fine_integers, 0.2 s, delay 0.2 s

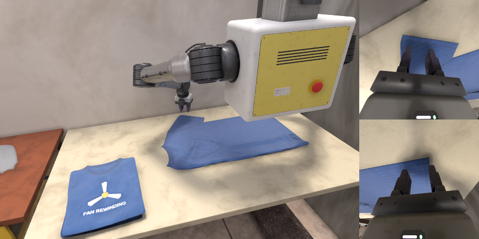R 499 -291 64, 0 0 -100, -1 -100 0, 43. L 592 184 67, 18 -11 -98, -55 -84 -1, 34. Base. Camera -626 453 688, 86 -16 -49, -22 -97 -6
49883,-29142,6368,31393,-104,3,4292,59153,18356,6687,29439,-8761,3104,3358,0,0,0

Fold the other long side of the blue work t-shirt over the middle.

50163,-28927,4639,31391,-117,9,4292,60643,18377,5126,29518,-8651,2919,3358,-7,0,0
